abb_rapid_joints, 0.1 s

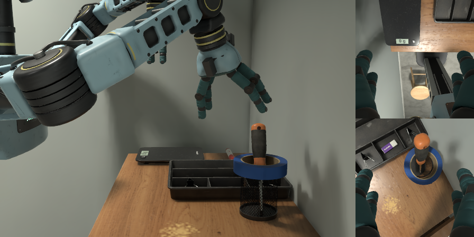R joints 95 39 -66 82 -93 92 -108, 589 -161 1142, 34 26 -90, 85 -50 17, 112, tips 19 -66 131, 19 66 131, -19 66 131, -19 -66 131. L joints 154 45 -123 93 -48 105 -50, 413 242 1230, 0 0 -100, 0 -100 0, 112, tips 19 66 131, 19 -66 131, -19 -66 131, -19 66 131. Torso joints 685. Camera 476 -940 1250, 0 99 -17, 100 0 -1
T_ROB_R: MoveAbsJ [94.6,38.6,-65.8,82.3,-93.0,92.2,-107.7], vmax, fine, tool0;
T_ROB_R: g_MoveTo 111.7;
T_ROB_R: Set_thumb [18.9,-65.6,131.3];
T_ROB_R: Set_index [18.6,65.8,131.1];
T_ROB_R: Set_middle [-18.6,65.7,131.3];
T_ROB_R: Set_ring [-18.6,-65.6,131.3];
T_ROB_L: MoveAbsJ [153.7,45.2,-123.1,93.0,-48.1,104.9,-49.6], vmax, fine, tool0;
T_ROB_L: g_MoveTo 111.7;
T_ROB_L: Set_thumb [18.6,66.1,131.0];
T_ROB_L: Set_index [18.6,-66.1,131.0];
T_ROB_L: Set_middle [-18.6,-66.1,131.0];
T_ROB_L: Set_ring [-18.6,66.1,131.0];
Set_torso [685.0];

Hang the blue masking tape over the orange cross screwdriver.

T_ROB_R: MoveAbsJ [94.9,40.1,-64.9,85.0,-92.3,92.7,-106.7], vmax, fine, tool0;
T_ROB_R: Set_index [18.6,65.8,131.9];
T_ROB_R: Set_middle [-18.6,65.9,131.7];
T_ROB_R: Set_ring [-18.6,-65.7,131.2];
T_ROB_L: MoveAbsJ [153.6,45.1,-123.1,92.9,-48.2,104.8,-49.6], vmax, fine, tool0;
